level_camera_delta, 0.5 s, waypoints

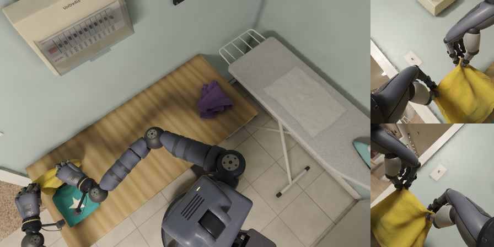R -528 1066 225, -60 66 45, -61 -74 27, 1, tips 17 36 124, 23 52 126, 4 53 126, -13 47 122, -28 49 109. L -619 1067 152, -32 66 68, 13 74 -66, 2, tips 17 -34 125, 21 -51 126, 9 -50 127, -12 -47 122, -28 -49 109. Base. Camera 1266, 0 92 38, 100 0 0

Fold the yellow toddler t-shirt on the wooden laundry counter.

R530510460498500498499t502533484i496477489m501489494r500502500l500501500 L530510460498500499498t503463483i498522490m496512493r500499500l500500500 B500500500
